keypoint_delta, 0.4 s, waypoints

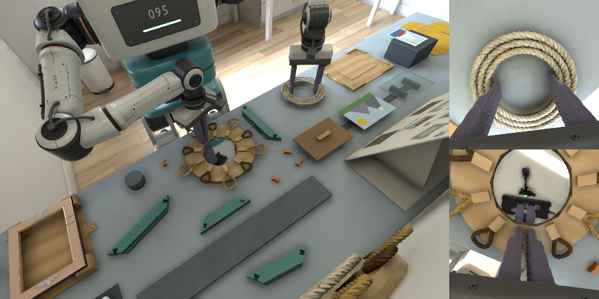R -139 590 499, -5 100 4, -63 0 -77, 8. L 228 597 709, 0 100 -1, -99 0 12, 73. Base. Camera 1420, -9 79 60, 99 11 0

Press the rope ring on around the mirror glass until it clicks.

R500496500509501509492501489 L500496500495500501505500499 B500500500
